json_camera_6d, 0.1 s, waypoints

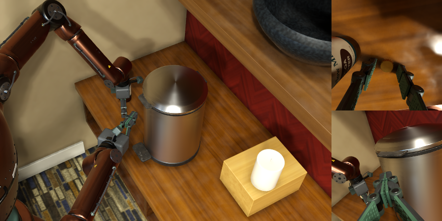R -121 23 1621, 39 -57 72, 92 32 -24, 0. L -194 -6 2035, -3 65 76, 12 76 -64, 46. Camera 1582, 3 -64 -76
{"right": {"position": [-0.121, 0.023, 1.621], "rotation": [0.092, -0.755, -0.650, 0.917, 0.319, -0.240], "gripper": 0.000}, "left": {"position": [-0.194, -0.006, 2.035], "rotation": [0.992, -0.071, 0.100, 0.119, 0.761, -0.638], "gripper": 0.046}}

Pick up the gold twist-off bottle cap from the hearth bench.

{"right": {"position": [-0.121, 0.024, 1.620], "rotation": [0.092, -0.754, -0.650, 0.917, 0.318, -0.240], "gripper": 0.000}, "left": {"position": [-0.194, -0.005, 2.037], "rotation": [0.992, -0.072, 0.100, 0.119, 0.767, -0.630], "gripper": 0.011}}
